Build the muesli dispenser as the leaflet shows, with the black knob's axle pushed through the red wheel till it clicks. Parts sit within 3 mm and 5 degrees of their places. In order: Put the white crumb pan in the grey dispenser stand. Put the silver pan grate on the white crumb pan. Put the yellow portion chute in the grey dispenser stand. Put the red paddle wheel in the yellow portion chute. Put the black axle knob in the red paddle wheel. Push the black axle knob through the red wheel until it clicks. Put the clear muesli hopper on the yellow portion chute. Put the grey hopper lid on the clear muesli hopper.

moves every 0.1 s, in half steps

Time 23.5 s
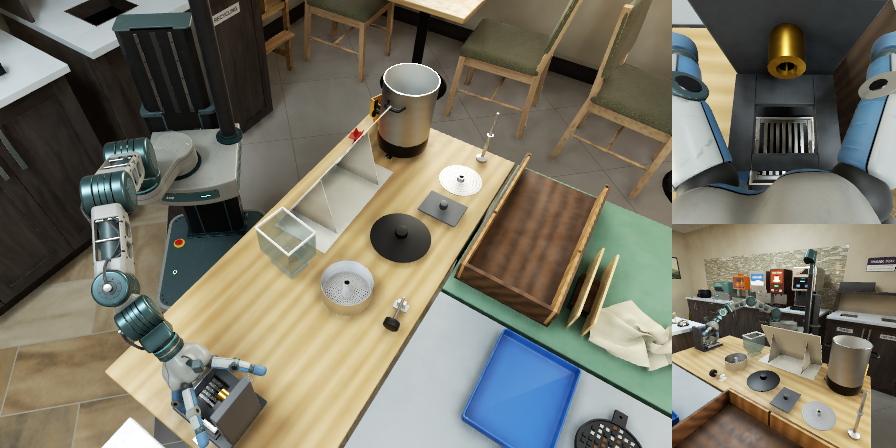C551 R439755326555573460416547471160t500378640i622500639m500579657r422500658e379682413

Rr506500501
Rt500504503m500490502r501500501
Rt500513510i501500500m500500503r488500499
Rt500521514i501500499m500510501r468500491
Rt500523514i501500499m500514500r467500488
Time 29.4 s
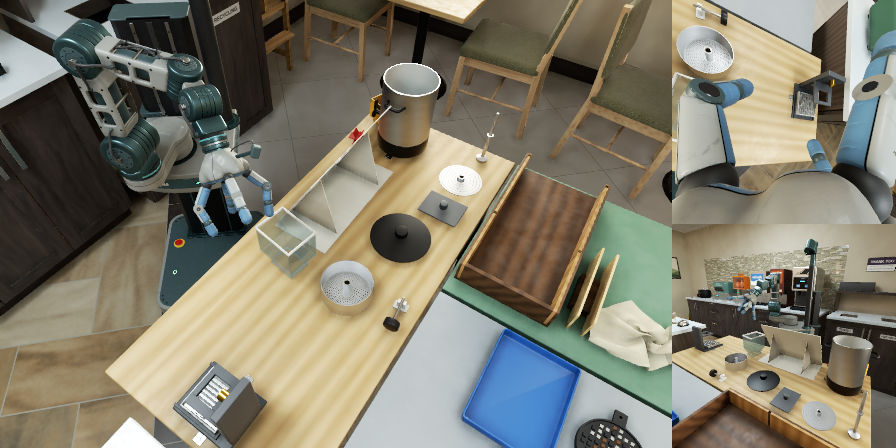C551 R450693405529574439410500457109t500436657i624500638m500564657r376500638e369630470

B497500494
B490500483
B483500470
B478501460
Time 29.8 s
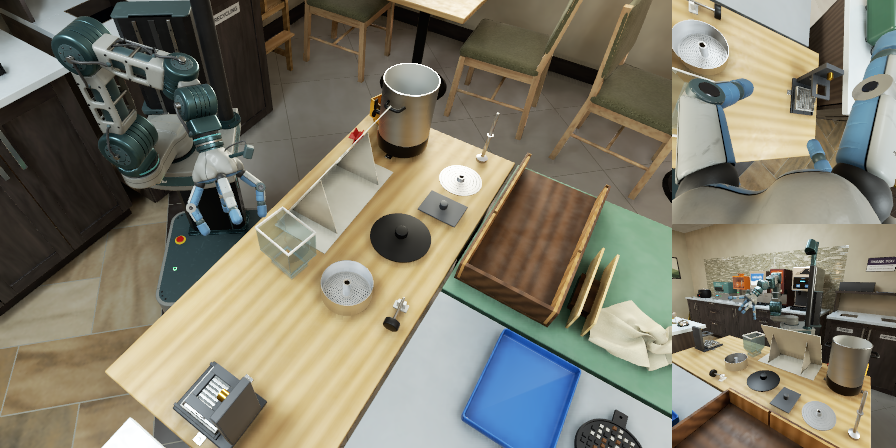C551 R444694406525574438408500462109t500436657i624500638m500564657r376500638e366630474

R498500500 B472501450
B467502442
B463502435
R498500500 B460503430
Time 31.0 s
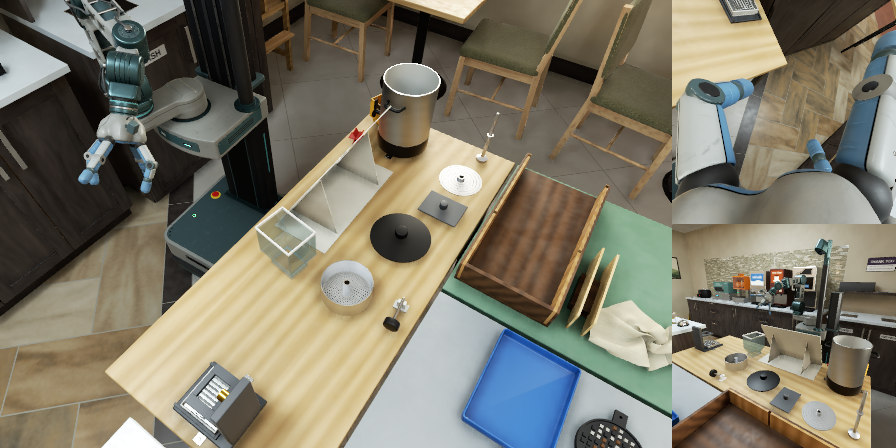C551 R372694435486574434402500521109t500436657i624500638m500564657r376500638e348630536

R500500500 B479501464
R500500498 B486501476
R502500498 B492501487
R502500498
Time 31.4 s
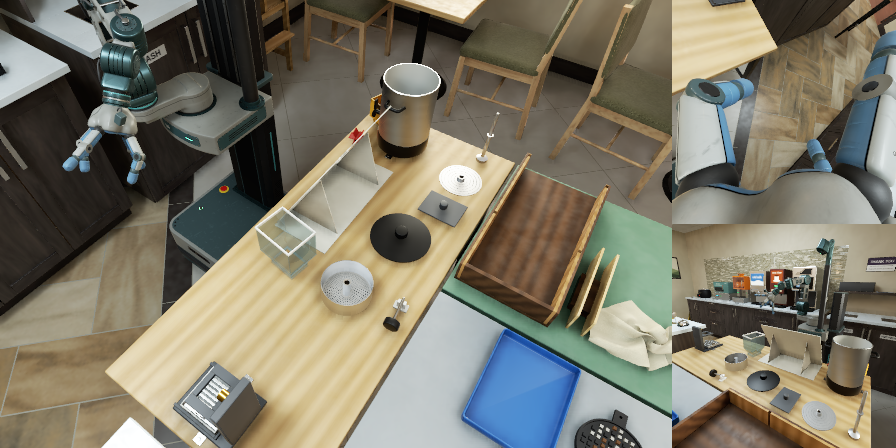C551 R364693442480574436404500529109t500436657i624500638m500564657r376500638e348630545

B500501505
B501501512
B500501518
R500500500 B500501524
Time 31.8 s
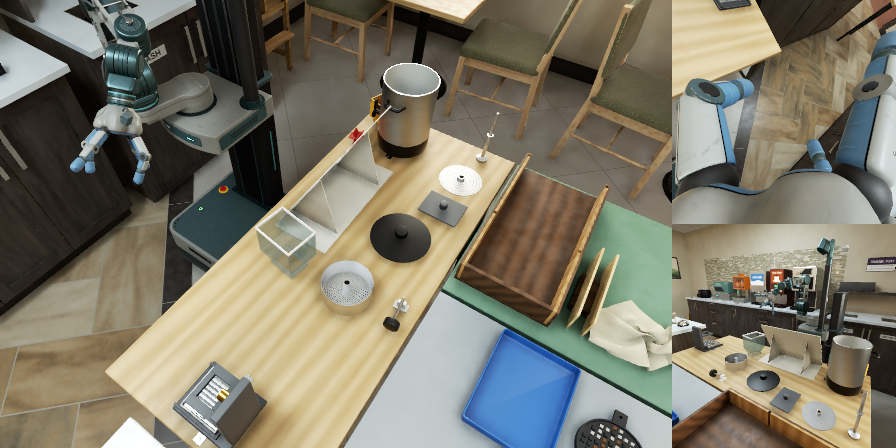C551 R369694442482574435403500526109t500436657i624500638m500564657r376500638e350630544

R502500500 B500501531
B500501537
B500501543
B500501549
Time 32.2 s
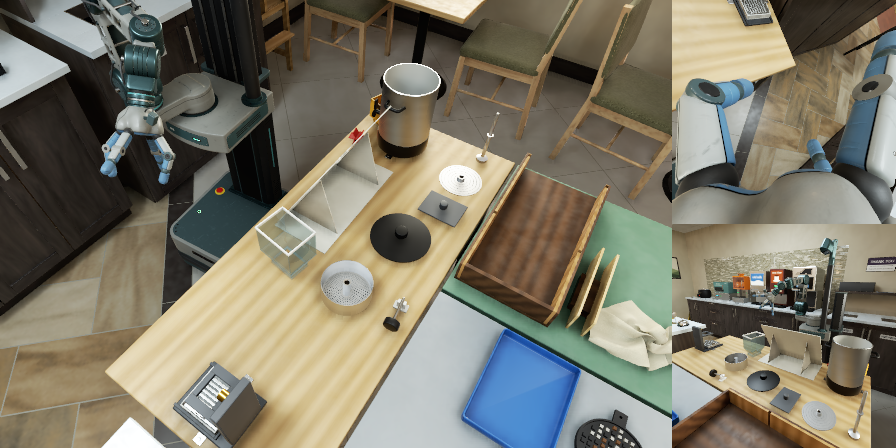C551 R385694440490574434401500515109t500436657i624500638m500564657r376500638e355630539

B500501553
B500501558
R502500500 B500501562
B500501567
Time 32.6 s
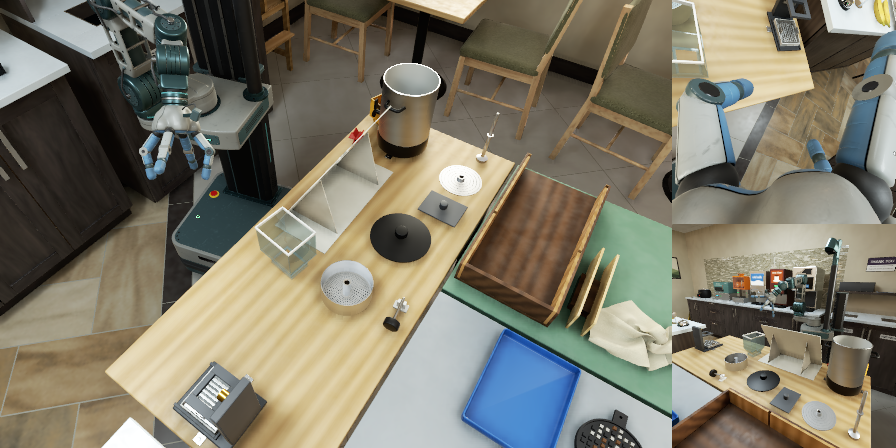C551 R411694442502574433400500497109t500436657i624500638m500564657r376500638e363630533

B499501570
B499501573
B500501577
B500501579
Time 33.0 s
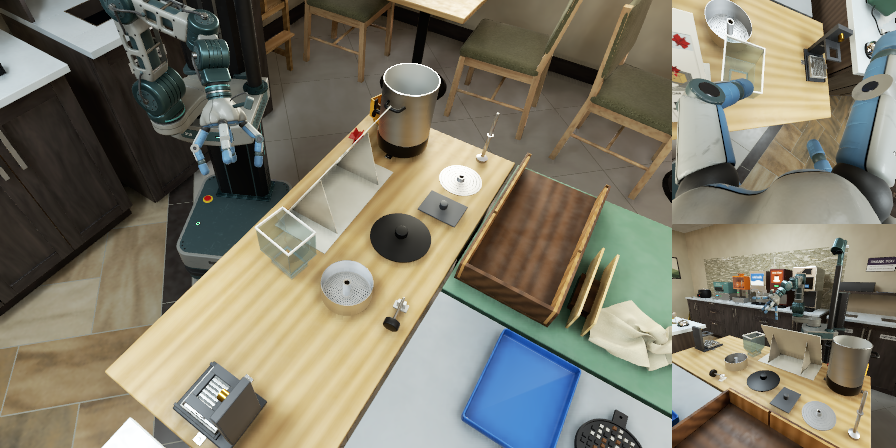C551 R443694450517574435403500475109t500436657i624500638m500564657r376500638e375630528

B499501580
B499501582
B499501583
B499501583
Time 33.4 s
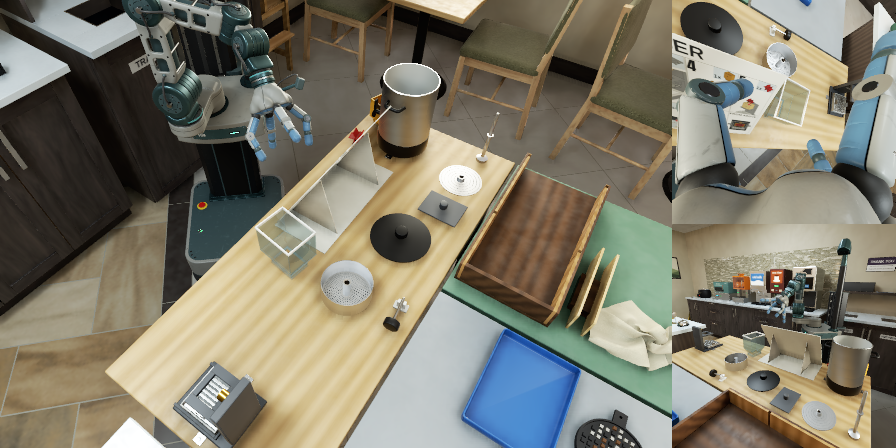C551 R474694467532574441413500451109t500436657i624500638m500564657r376500638e389630526

R500500500 B499501583
B499501582
B499501580
B499501578
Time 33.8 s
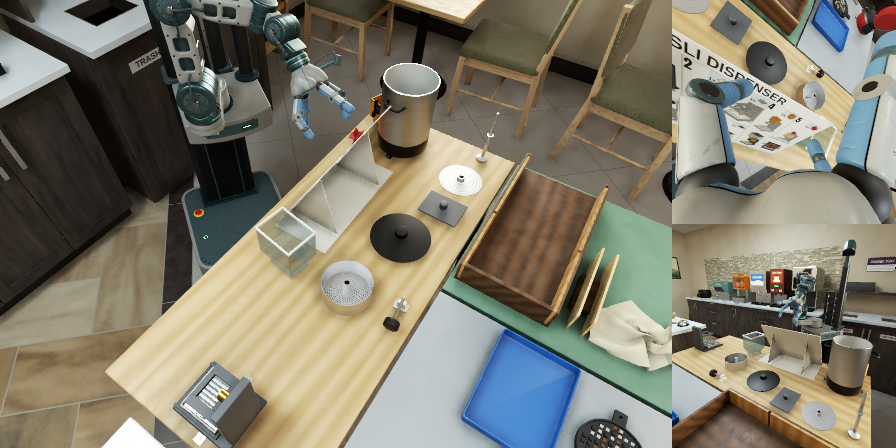C551 R501694492546574451428500431109t500436657i624500638m500564657r376500638e403630528

B499501576
B499501574
B499502570
B499502566
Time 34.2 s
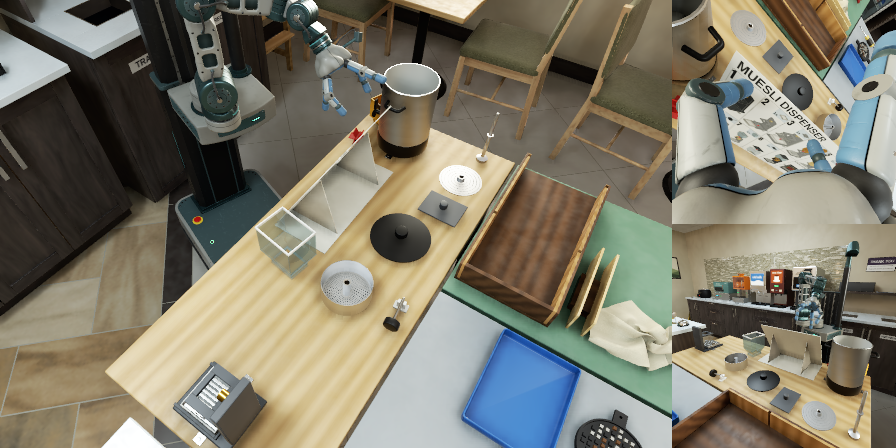C551 R518694520556574463445500416109t500436657i624500638m500564657r376500638e416630532

B498502562
B498502557
B499502553
R500500498 B499502548
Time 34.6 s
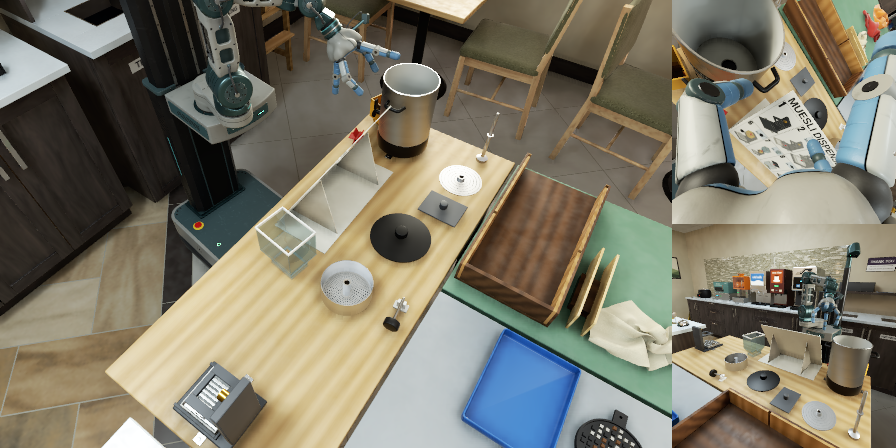C551 R527694544562574474462500408109t500436657i624500638m500564657r376500638e424630538

B499502541
B499502535
B499502529
R498500498 B499502524
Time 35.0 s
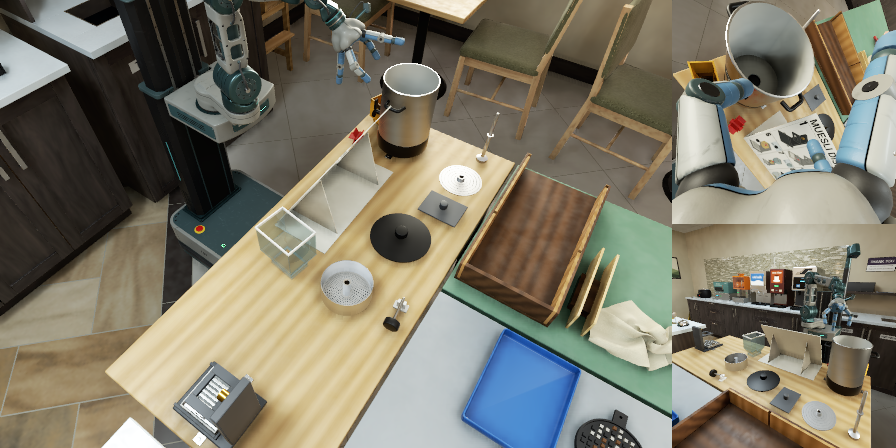C551 R531694560564574481472500404109t500436657i624500638m500564657r376500638e429630542

B499502518
R498500498 B499502511
R500500498
hold
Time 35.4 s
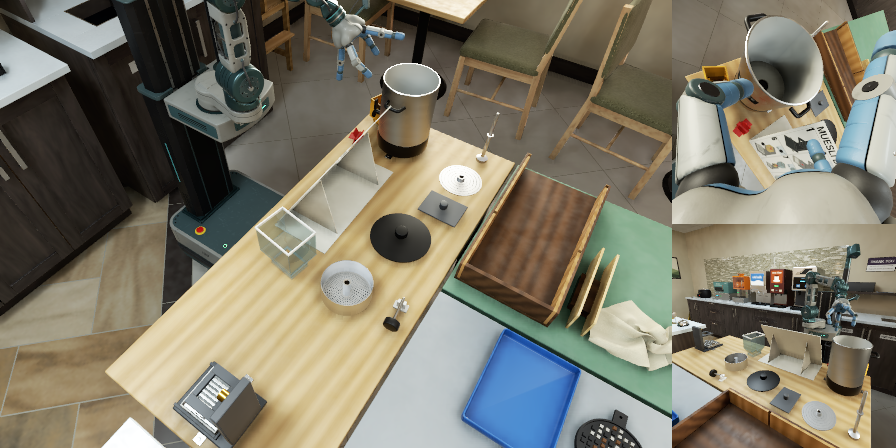C551 R531694565565574484476500403109t500436657i624500638m500564657r376500638e430630543

hold
hold
R501508520500508500500 B500500500
R501516545500516500500
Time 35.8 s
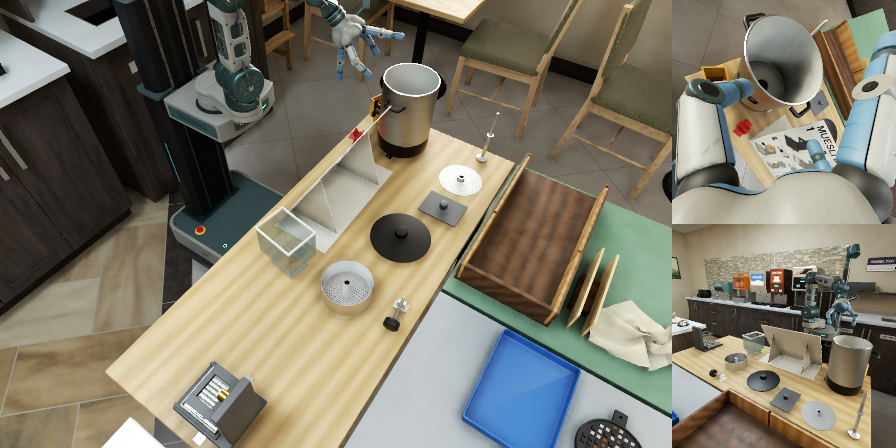C551 R531694566565574482474500404109t500436657i624500638m500564657r376500638e431630545

R502526571498526500500
R503530584498532498500
R503532592498534498500
R503534594498534498500
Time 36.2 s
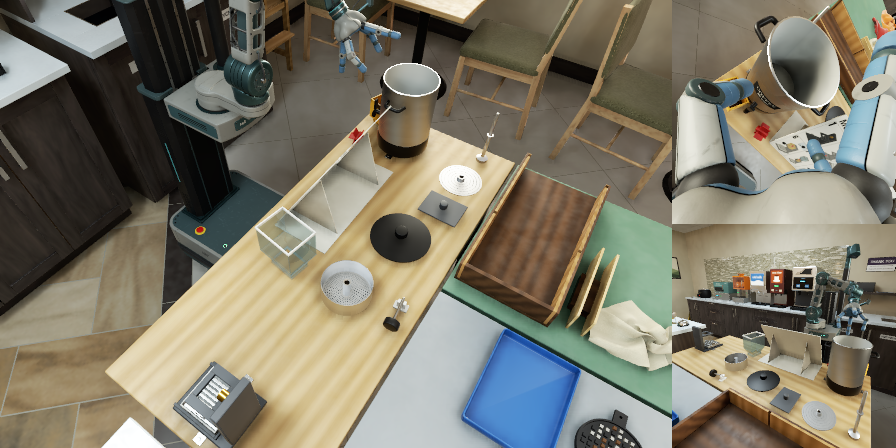C551 R532700583560574469454500411109t500436657i624500638m500564657r376500638e445631563

R503536594498534498500
R503536592498534500500
R504534590498534500500
R502532587498534498500
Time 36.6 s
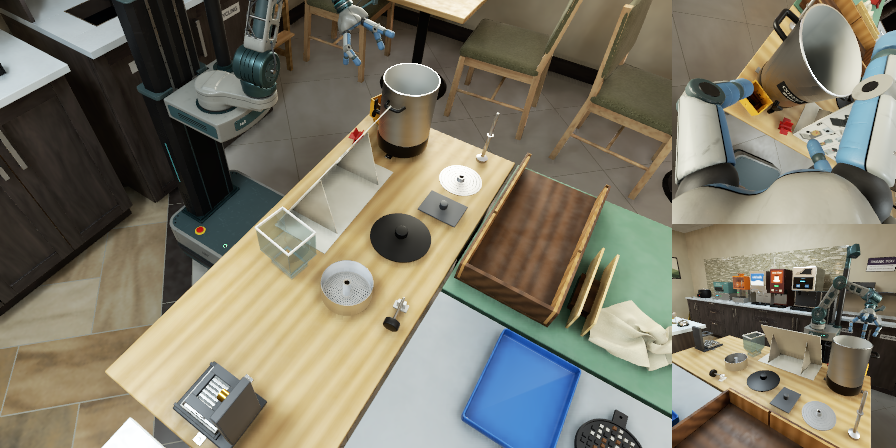C551 R532708602550573454432500426109t500436657i624500638m500564657r376500638e458638592

R501530579498530498500e536538624
R503526569498524500500e528528612
R503520555498520500500e520524590
R501516543498516498500e513522571
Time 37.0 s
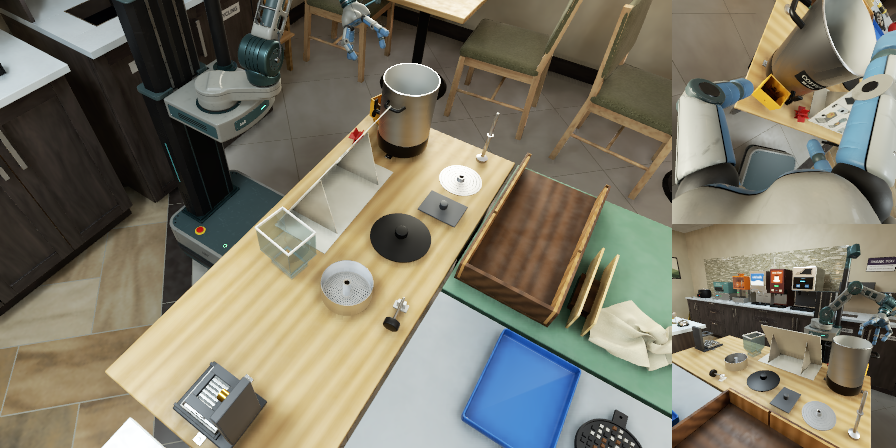C551 R533713617540572444419499441109t500436657i624500638m500564657r376500638e464646616

R500510526498510498500e506514548
R501506516500506500500e503508529
R501502508
hold
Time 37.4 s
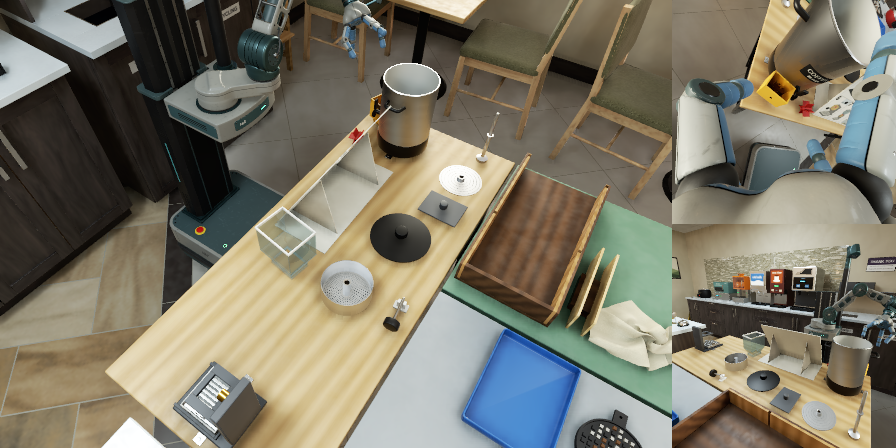C551 R533715621537572442416500446109t500436657i624500638m500564657r376500638e466648623

hold
hold
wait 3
Rt500504500i495500504m500496500r505500504
Ri487500510r513500510
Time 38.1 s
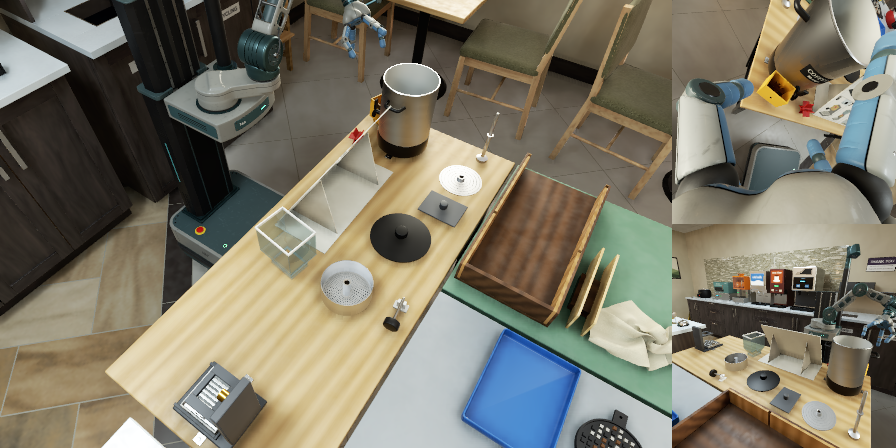C551 R533715621537572442416500446108t500437657i623500639m500564657r377500639e465648623

Ri488500510r512500510
Ri487500509r513500509
Ri486500509r514500509
Ri486500508r514500508
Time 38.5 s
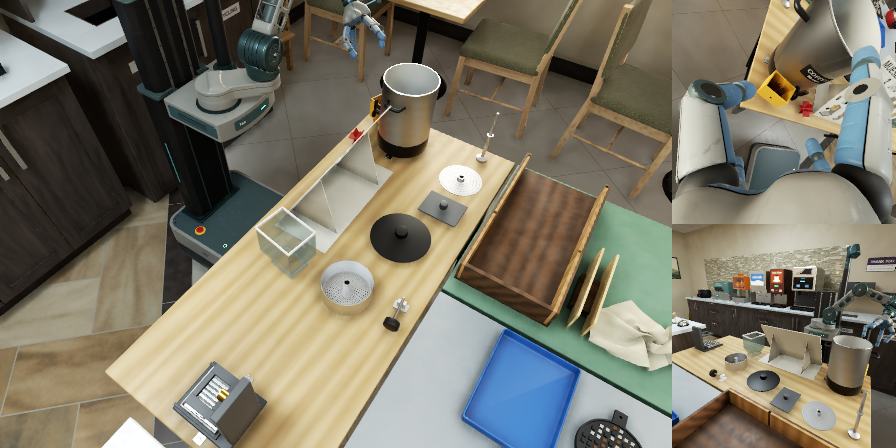C551 R533715621537572442416500446102t500440657i607500651m500561657r393500651e465648623

Ri486500507r514500507
Ri486500506r515500507
Ri488500505r515500506
Ri490500503r515500505
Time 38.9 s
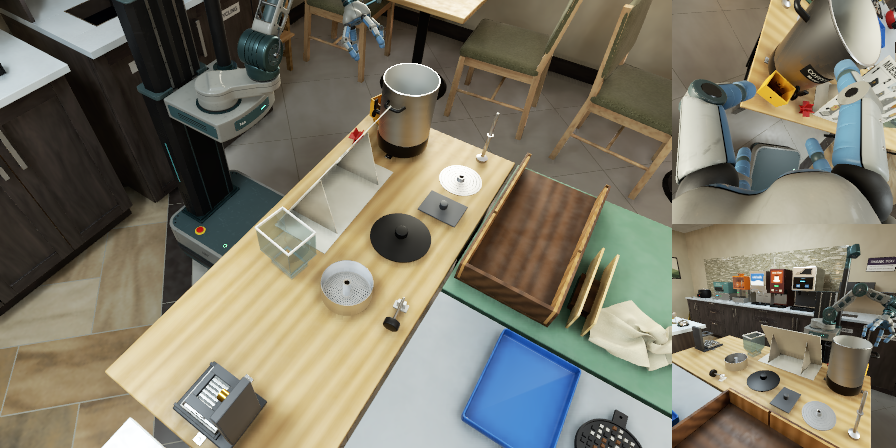C551 R533715621537572442416500446102t500440657i590500659m500561657r411500660e465648623

Ri492500502r516500505
Ri494500501r514500503
R500502498i493500501r511500502
R506518491500498500500i493500501r507500501
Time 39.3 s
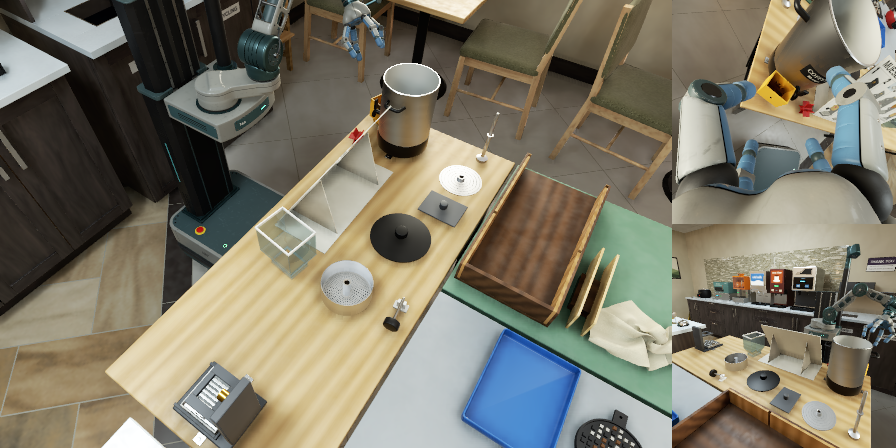C551 R533715621537572442416500446102t500440657i582500661m500561657r426500664e465648623

R509536481i493500501r507500500
R515554472500496500500i494500501r506500500
R517564468500494500500i494500500r506500500
R515564468500494500500i495500500r506500500
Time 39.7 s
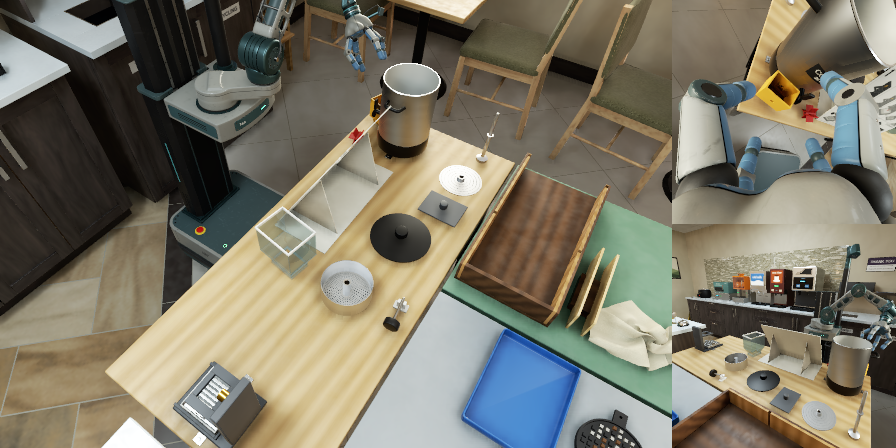C551 R536726616539572442418499443102t500440657i573500662m500561657r435500665e468650619

R513556472502494500500i495500500r506500500
R512546478i495500500r505500499
R509536481i495500500r505500499
R506524489500498498500i495500499r505500499
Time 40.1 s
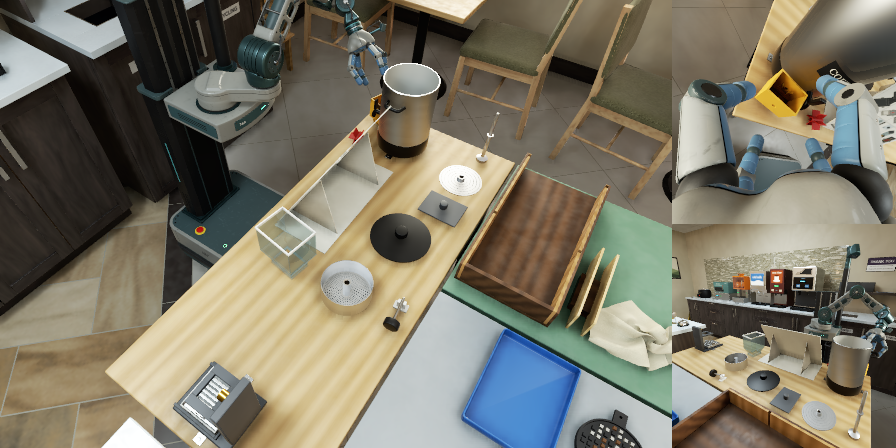C551 R538736611541572443419500441102t500440657i567500662m500561657r442500664e471652615

R503514492i496500499r505500499
R503506496500498500500i496500499r505500499
Ri495500499r505500499
Ri495500499r505500499
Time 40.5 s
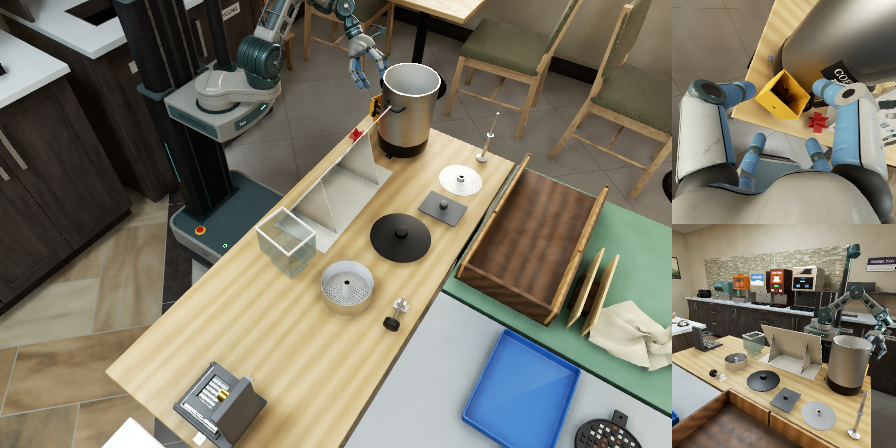C551 R539738610542571444420500441102t500440657i563500661m500561657r447500663e471653615

Ri495500499r505500498
Ri495500499r505500498
Ri495500499r505500498
Ri495500498r505500498
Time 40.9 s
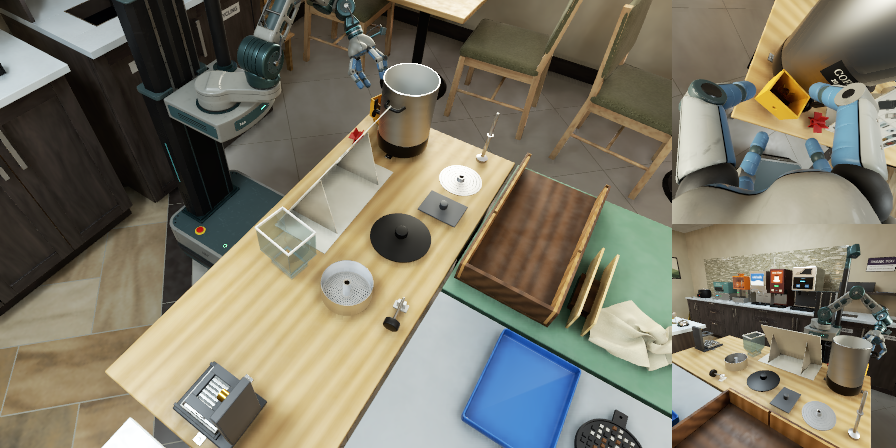C551 R539738610542571444420500441102t500440657i556500660m500561657r454500661e471652615

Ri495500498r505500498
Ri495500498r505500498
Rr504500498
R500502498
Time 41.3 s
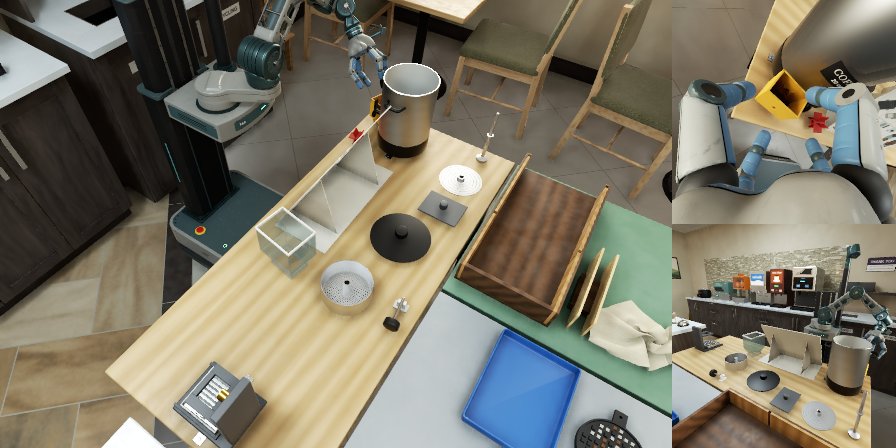C551 R539738610542571444420500441102t500440657i550500658m500561657r459500658e471652615

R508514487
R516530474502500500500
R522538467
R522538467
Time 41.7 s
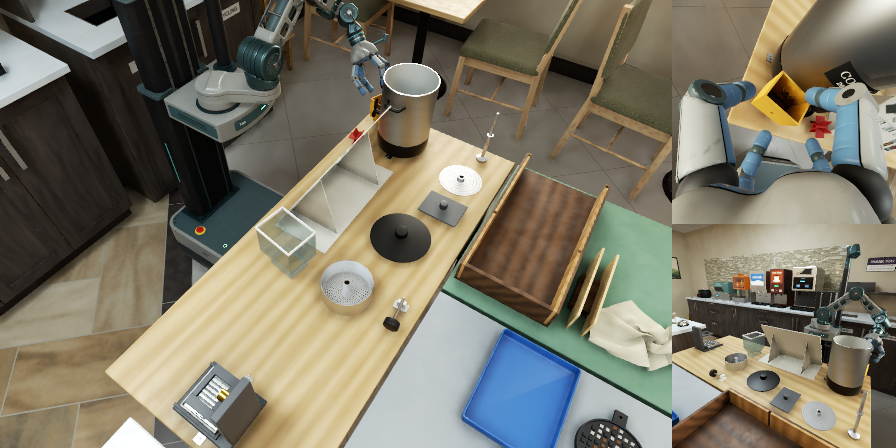C551 R542744605541572444419500441102t500440657i550500657m500561657r461500658e474654613

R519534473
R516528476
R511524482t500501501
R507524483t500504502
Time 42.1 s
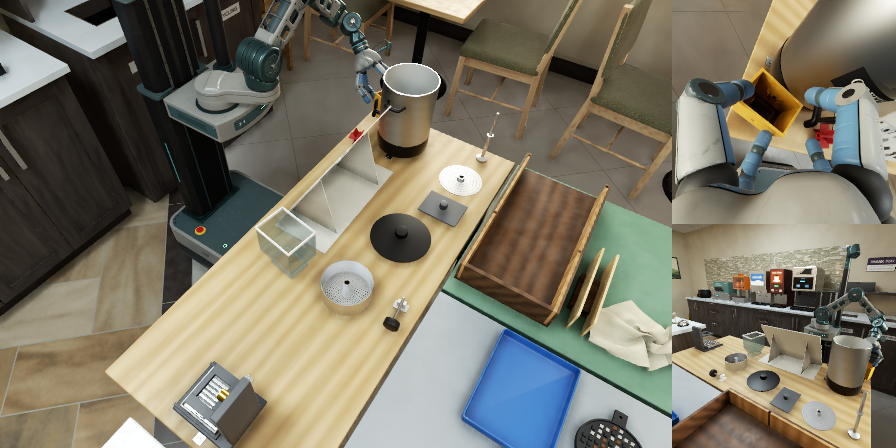C551 R546748602544572446420503440105t500436657i550500657m500561657r461500658e477656611

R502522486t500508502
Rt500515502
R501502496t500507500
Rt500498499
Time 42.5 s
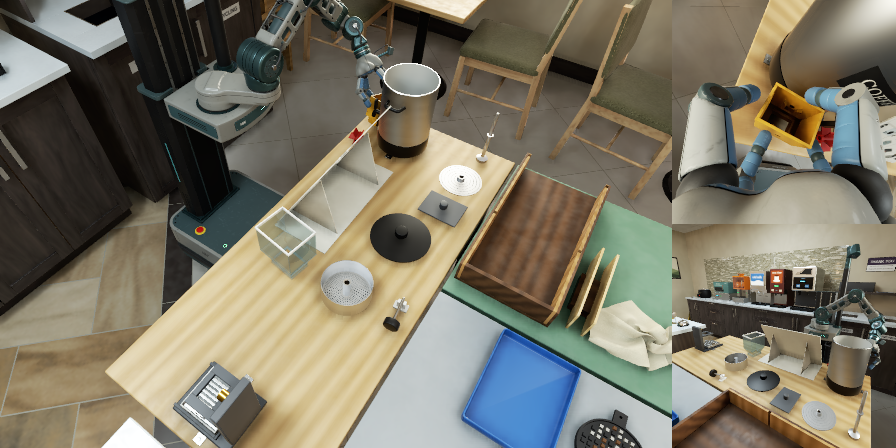C551 R546751599542572445420501441095t500447659i550500657m500561657r461500658e478658611

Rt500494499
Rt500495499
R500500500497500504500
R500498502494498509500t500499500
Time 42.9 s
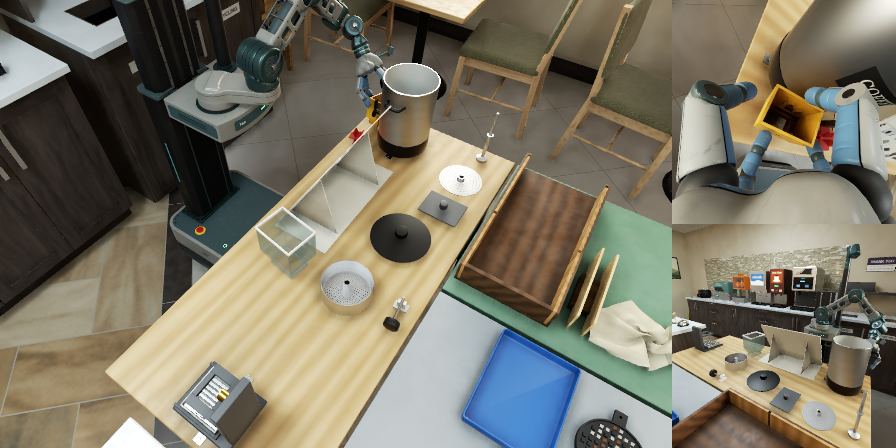C551 R546751599541572444420499441100t500441658i550500657m500561657r461500658e478658611

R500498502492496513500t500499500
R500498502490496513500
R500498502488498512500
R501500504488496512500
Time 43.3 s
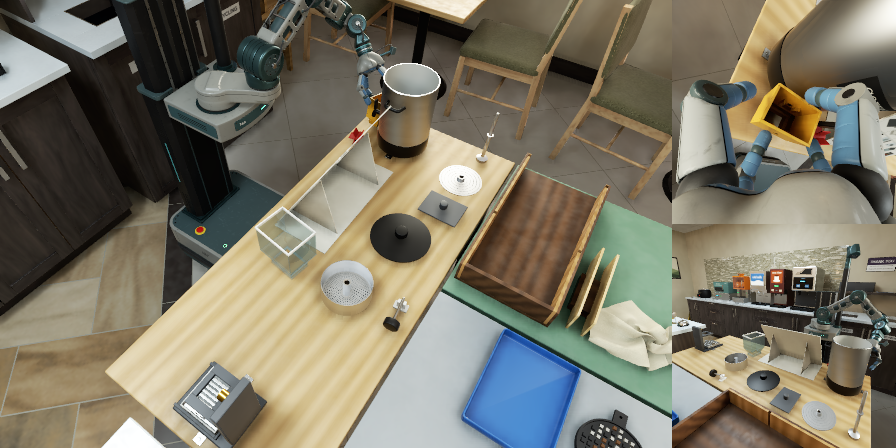C551 R546750600535571440422487439101t500440658i550500657m500561657r461500658e480660615

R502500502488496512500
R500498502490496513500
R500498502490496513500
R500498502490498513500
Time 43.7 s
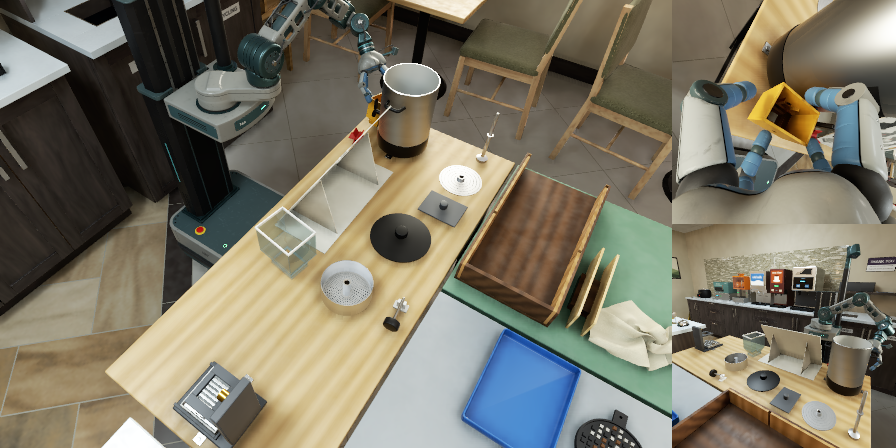C551 R546750600531570435426475438101t500440658i550500657m500561657r461500658e482664619

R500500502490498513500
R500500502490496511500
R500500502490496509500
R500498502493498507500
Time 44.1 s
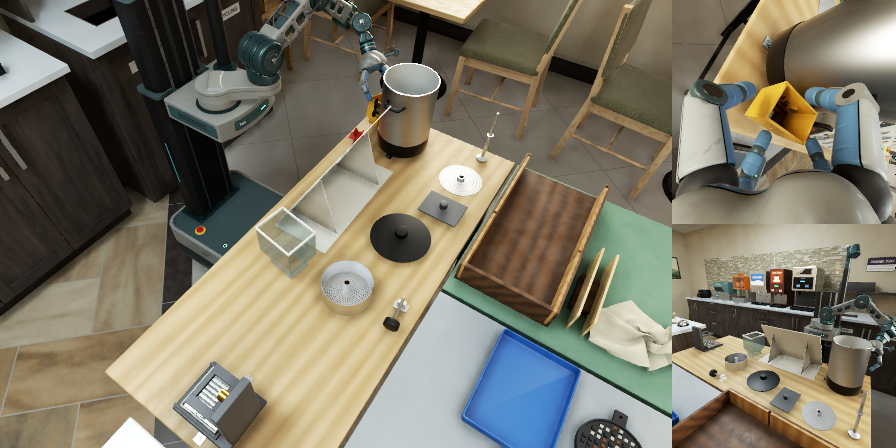C551 R546750601526567431430465439101t500440658i550500657m500561657r461500658e484667623

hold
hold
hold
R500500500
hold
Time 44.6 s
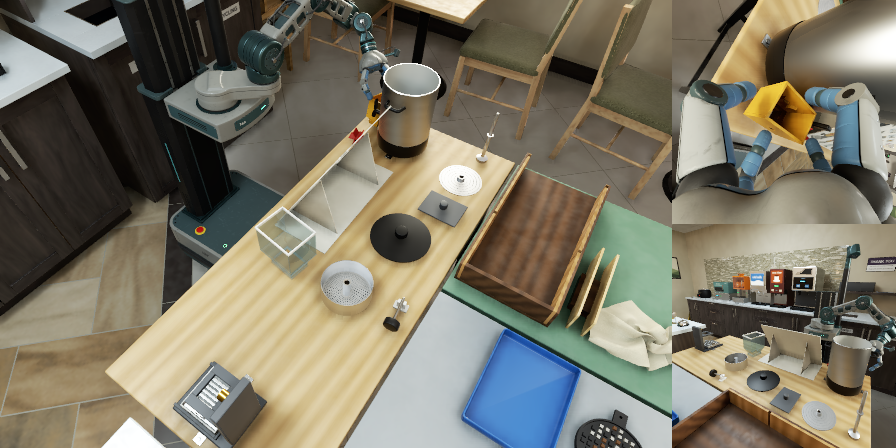C551 R546750601525567430430462439101t500440658i550500657m500561657r461500658e484668624

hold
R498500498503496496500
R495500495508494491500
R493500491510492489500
